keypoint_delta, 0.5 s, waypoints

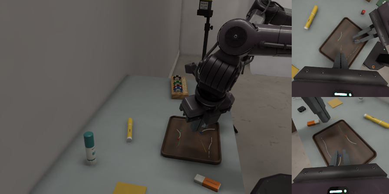R 182 424 662, -46 75 -48, -73 0 69, 14. L 139 371 565, -7 91 40, 94 -7 33, 1. Camera 462, 0 44 90, 100 0 0

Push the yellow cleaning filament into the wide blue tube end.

R500500500 L500500500504500501496500498
